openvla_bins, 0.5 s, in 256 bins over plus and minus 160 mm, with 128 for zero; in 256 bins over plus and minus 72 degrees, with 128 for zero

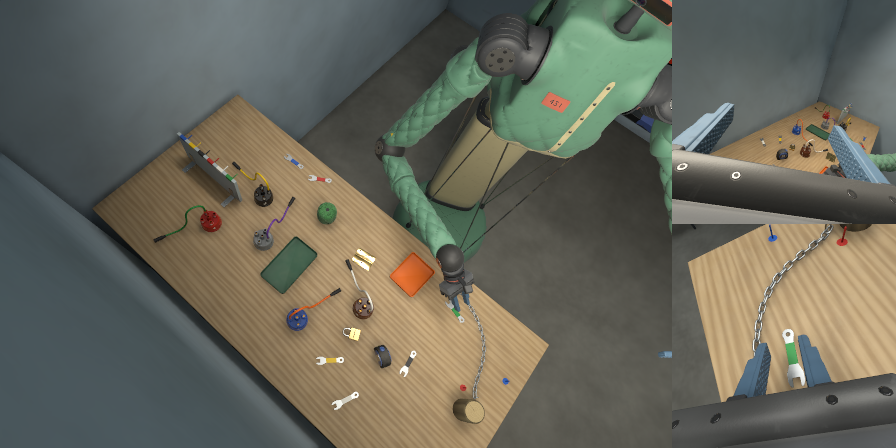R 440 281 1393, 33 82 47, -83 49 -27, 33. L 715 337 838, -100 -2 0, 2 -90 43, 110. Camera 2239, 8 -37 -93

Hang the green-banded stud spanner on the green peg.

129 133 138 128 128 128 77 128 128 128 128 128 128 255
